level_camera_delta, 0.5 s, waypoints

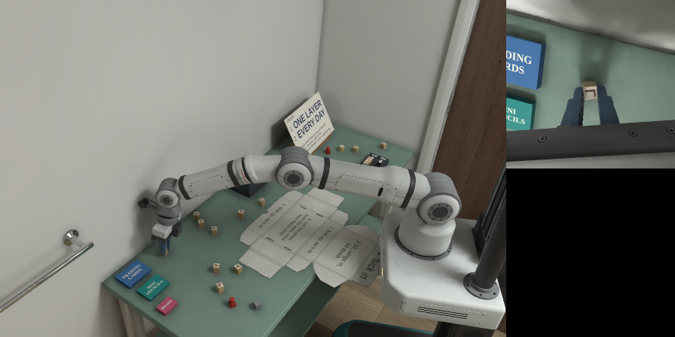R -272 1095 1064, -16 99 -4, 30 8 95, 17. Base. Camera 1123, 0 59 81, 100 -1 0

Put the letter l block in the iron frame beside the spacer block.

R508468506500499501483 B500500500
